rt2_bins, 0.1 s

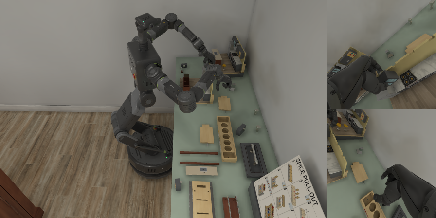R 440 -334 1071, 0 0 -100, 98 18 0, 34, tips 15 13 124, 15 80 125, 6 44 74, -10 40 66, -22 39 60. L 521 22 1000, -1 4 -100, -92 39 2, 20, tips 15 -22 124, 15 -70 125, 7 -45 63, -10 -42 56, -22 -42 51. Base. Camera -299 -1438 2124, 20 69 -69, 95 -31 -3

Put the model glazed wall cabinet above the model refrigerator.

0 128 128 128 128 128 128 166 128 128 128 128 128 128 128 128 128 128 128 128 128 128 128 127 128 127 138 125 128 244 128 128 128 128 128 128 128 128 128 128 128 128 128 128 128 128 128 128
